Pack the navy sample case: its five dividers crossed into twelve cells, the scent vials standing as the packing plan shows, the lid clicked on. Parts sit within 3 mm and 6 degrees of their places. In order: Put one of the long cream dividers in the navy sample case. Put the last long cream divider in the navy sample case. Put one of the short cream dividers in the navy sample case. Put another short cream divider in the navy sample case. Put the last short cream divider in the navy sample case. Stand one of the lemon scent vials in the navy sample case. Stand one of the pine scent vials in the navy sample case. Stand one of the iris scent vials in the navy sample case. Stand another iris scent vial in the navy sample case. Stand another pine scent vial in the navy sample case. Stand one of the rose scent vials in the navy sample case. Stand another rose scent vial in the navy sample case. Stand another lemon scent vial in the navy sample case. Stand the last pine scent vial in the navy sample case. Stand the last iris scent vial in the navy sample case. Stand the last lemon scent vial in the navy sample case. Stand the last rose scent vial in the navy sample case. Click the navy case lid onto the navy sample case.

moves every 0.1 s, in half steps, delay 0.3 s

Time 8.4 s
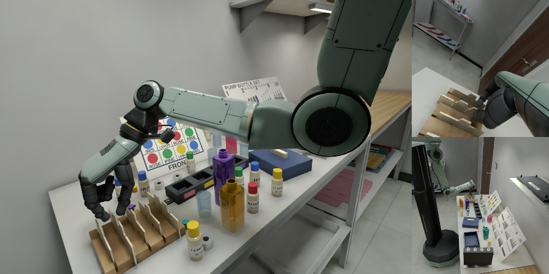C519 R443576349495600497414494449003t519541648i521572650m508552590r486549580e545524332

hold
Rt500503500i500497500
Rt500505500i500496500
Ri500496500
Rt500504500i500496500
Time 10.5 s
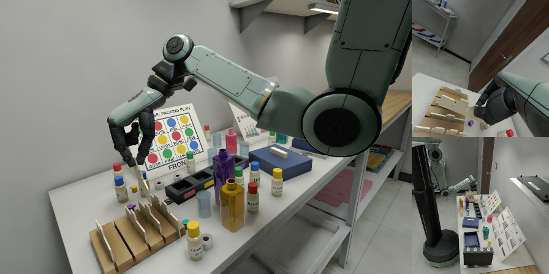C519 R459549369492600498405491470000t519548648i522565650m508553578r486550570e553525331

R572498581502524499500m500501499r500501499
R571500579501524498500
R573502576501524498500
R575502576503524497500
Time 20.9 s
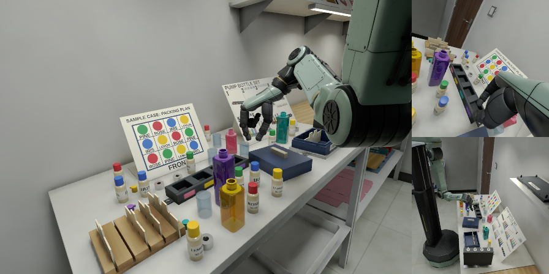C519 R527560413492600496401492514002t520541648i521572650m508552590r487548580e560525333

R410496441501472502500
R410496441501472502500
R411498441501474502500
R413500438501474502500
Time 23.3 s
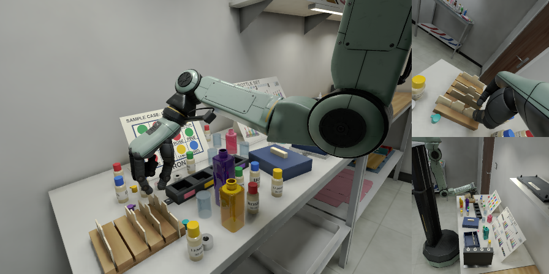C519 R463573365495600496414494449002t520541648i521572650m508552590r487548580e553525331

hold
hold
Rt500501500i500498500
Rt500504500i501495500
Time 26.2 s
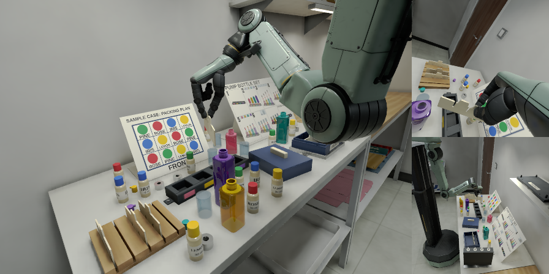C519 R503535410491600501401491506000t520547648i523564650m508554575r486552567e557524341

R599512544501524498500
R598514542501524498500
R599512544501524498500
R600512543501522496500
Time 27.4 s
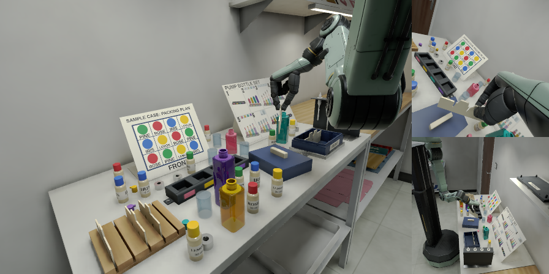C519 R568542440493600507418491557000t520547648i523564650m508554575r486552567e571522351

R598516542501524498500t502509497
R600518541501522498500
R598524542501522498500
R593532539501522496500
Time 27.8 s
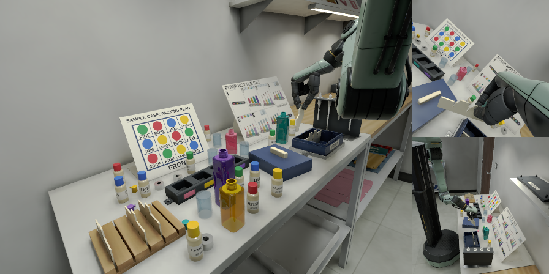C519 R590545449495600507429491570000t520547648i523564650m508554575r486552567e579519357

R578542531501518496500
R557548525503514497500
R531550514503508497500
R509546503501504498500
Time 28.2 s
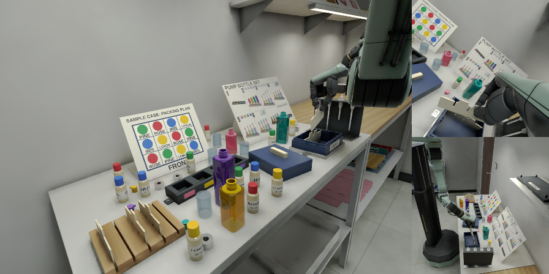C519 R613552458498600508442492581000t520547648i523564650m508554575r486552567e587514363

R500530500
hold
hold
hold
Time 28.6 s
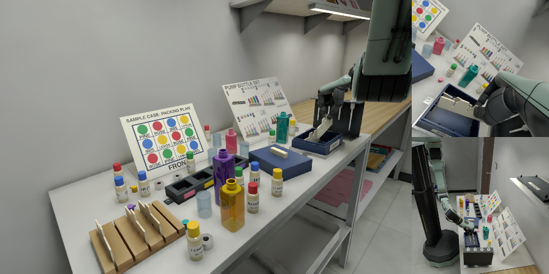C519 R617561460499600508446492584000t520547648i523564650m508554575r486552567e588514363

R502500499501502502500
R502502499500504506500
R502502499498506509500
R504500499498506509500
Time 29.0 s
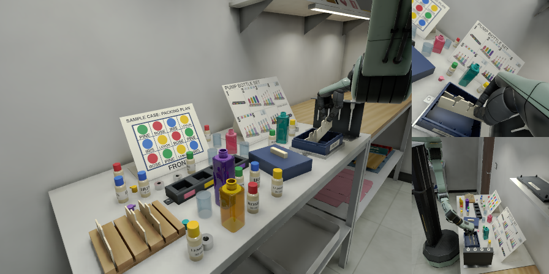C519 R617561460499600509446492584000t520547648i523564650m508554575r486552567e588514363

R504502499498506507500
R502504499498504507500
R500506500499504504500
R500506500
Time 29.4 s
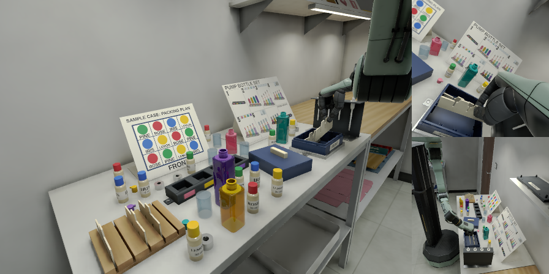C519 R617562460493599508451490586000t520547648i523564650m508554575r486552567e589514363

R499508498500502500500
R498506501
R498506501
R498504499
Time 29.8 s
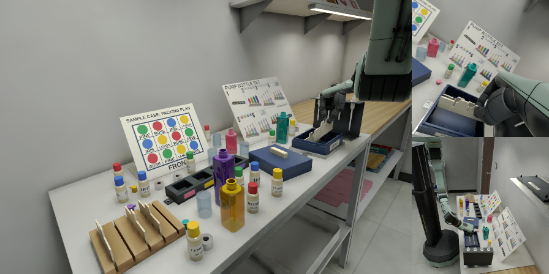C519 R617563460491599508452489587000t520547648i523564650m508554575r486552567e589514363

R496502495
R494502493
R495502497
R498504501499498502500
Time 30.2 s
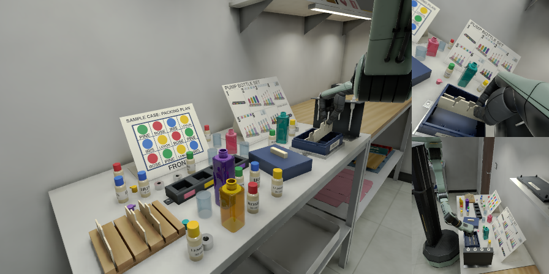C519 R617564459491599508453489587000t520547648i523564650m508554575r486552567e589514362

R501506504495496506500
R504508505
R503508503497498503500
R501508502497500503500
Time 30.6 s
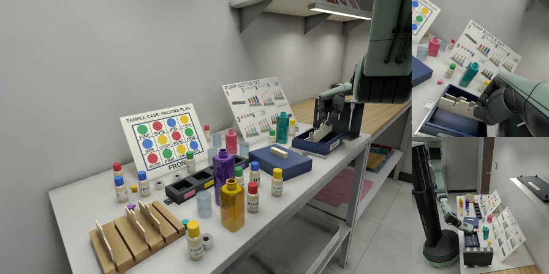C519 R616565459490599507452489587000t520547648i523564650m508554575r486552567e589513364

R502506501
R502508501t503509497
hold
hold
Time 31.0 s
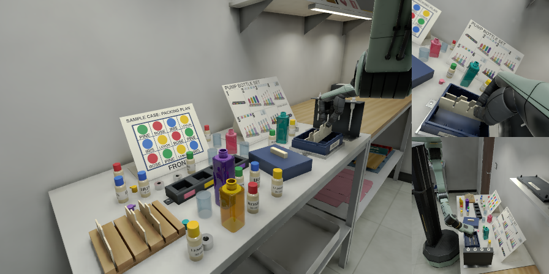C519 R617567460487599504452490587000t520547648i523564650m508554575r486552567e591512365

hold
hold
R502512499
R502524501
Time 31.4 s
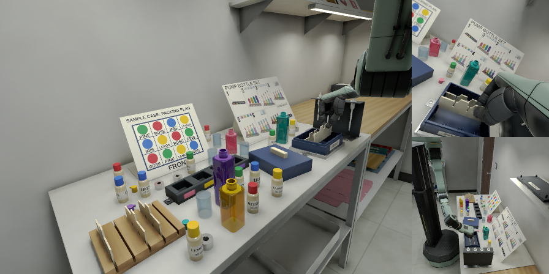C519 R617568460487599504452490587000t520547648i523564650m508554575r486552567e591512366

R501530502500502500500
R500530500
R499528498
R499520498
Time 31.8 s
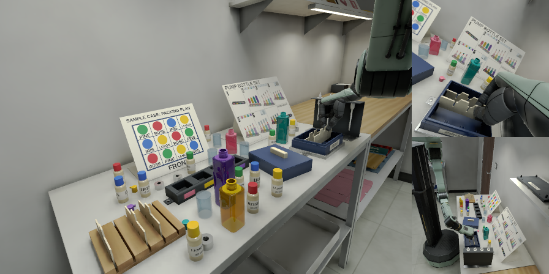C519 R617572460487599504452490587000t520547648i523564650m508554575r486552567e592512366

R500510500
R500504500
hold
hold
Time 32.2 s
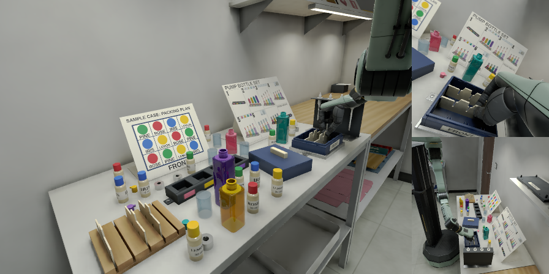C519 R617577460487599504452490587000t520547648i523564650m508554575r486552567e592512366

Rt501505499i500495499
Rt500499500i500499500
Ri500501500
hold
Rt501500500i500501500
Rt500499500i500501500
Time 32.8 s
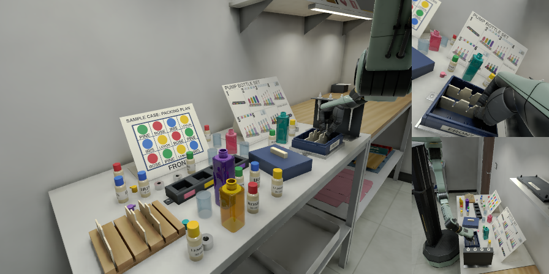C519 R617577460487599504452490587000t520546648i522565651m508554575r486552567e592512366

Rt501495500i500505499m500500501r500500501
Rt500494500i499507499m500499506r500498505
Rt500496500i499505500m500499504r500499506
Rt499499500m500499508r500499506
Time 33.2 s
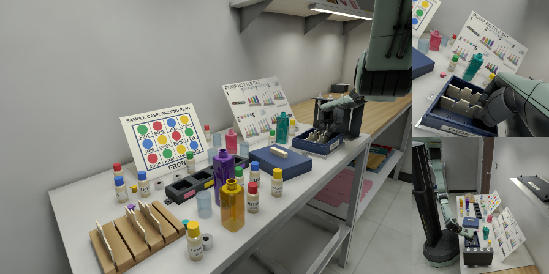C519 R617577460487599504452490587000t520544648i523567650m508554576r486552568e592512366

R500488500m500501505r500499506
R500468500m500501505r500498505
R490454495500496500500m500500503r500499504
R471452486500492500500m500500503r500499502
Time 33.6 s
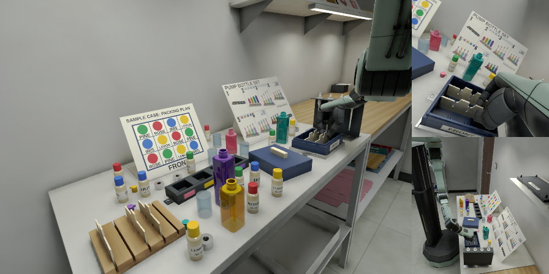C519 R617577460487599504452490587003t520540648i522572650m508553583r487550574e592512366

R448456474500486500500
R423464460498480501500m500499503
R411472453498476501500
R406480451498476501500
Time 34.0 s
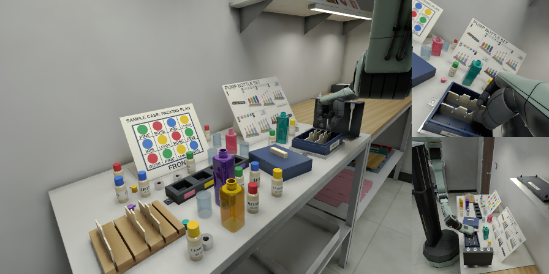C519 R613567458488599504449490585004t519540648i522572650m508553587r487548579e588515362

R404488451498474501500
R404492451498474501500
R404492451498474501500
R404492451498474501500
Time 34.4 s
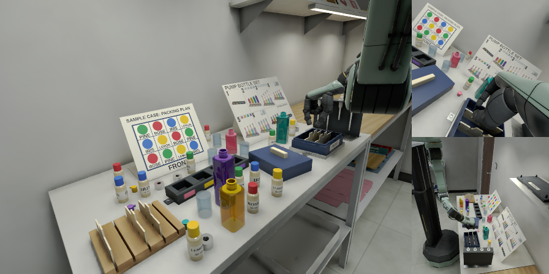C519 R594561447488599502435491575003t519540648i522572650m508552590r487548579e578520354

R404492451498474501500
R404494449498474501500
R404494451498474501500
R404494451498474501500
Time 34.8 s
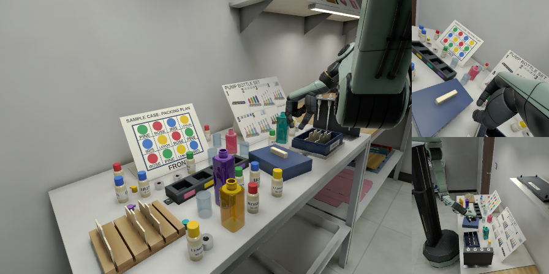C519 R573559437490599499421493561003t519540648i522572650m508552590r487548579e569523346

R404496449498474501500
R404496449498476501500
R404494449499476502500
R404494449499474502500
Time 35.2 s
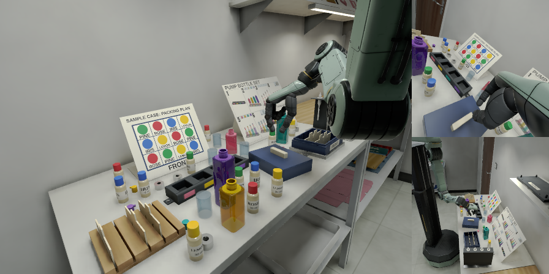C519 R552558425492600496411494545003t519540648i522572650m508552590r487548579e563525338

R404496449498474501500
R406494449498476501500
R406496449501476502500
R405496447501474502500
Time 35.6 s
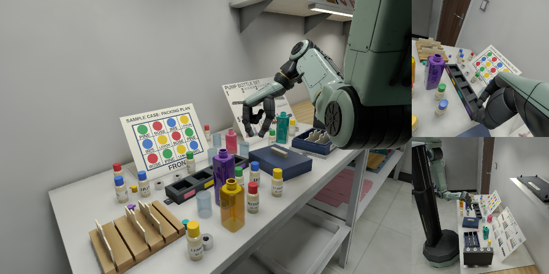C519 R531557414493600494404495527003t519540648i522572650m508552590r487548579e560526331

R404496445501474502500
R406496444501476502500
R410498441499478502500
R411498439501478502500
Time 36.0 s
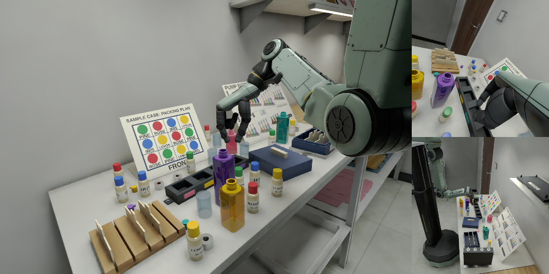C519 R508555401496600493400497506003t519540648i522572650m508552590r487548579e559526328

R412500434501478502500
R415502431501478502500
R417502431501478504500
R418504428501480504500
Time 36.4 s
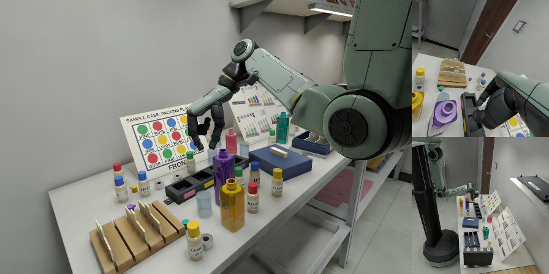C519 R489555387498600494401497489003t519540648i522572650m508552590r487548579e558526328

R420506428501480504500
R422506427501480504500
R421506425501482504500
R421508423501482504500
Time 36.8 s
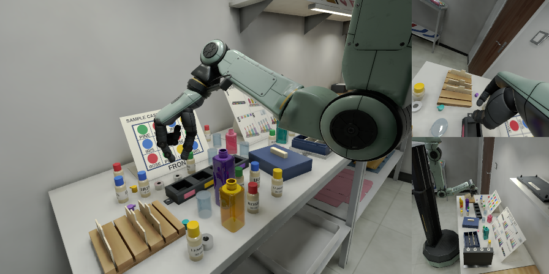C519 R473556374499600495403498475003t519540648i522572650m508552590r487548579e556526329

R421512425502480506500
R422516427502480506500
R427524430501482504500
R433532436501486504500
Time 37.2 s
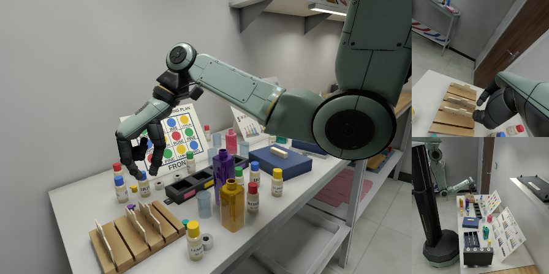C519 R454557355498600497409497460003t519540648i522572650m508552590r487548579e551525331

R451538454499490504500
R476542476499494502500
R491534492
R498516499
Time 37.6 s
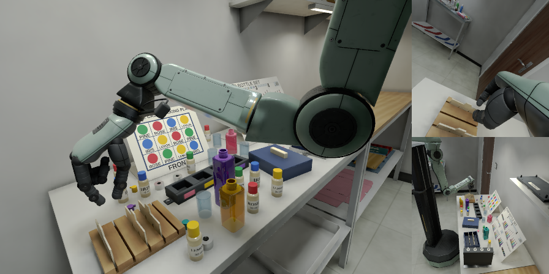C519 R441563343497600498413497450003t519540648i522572650m508552590r487548579e544524332

R500504500
hold
hold
R501514496499500502500
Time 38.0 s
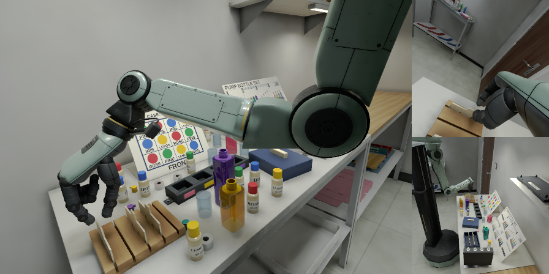C519 R439568341497600498414496449003t519540648i522572650m508552590r487548579e544524331

R502528493497500505500
R503532495
R501530498
R499518498
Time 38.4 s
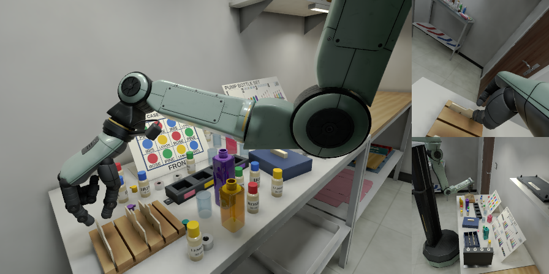C519 R439572340495600497414494449003t519540648i522572650m508552590r487548579e545525331

hold
hold
hold
hold
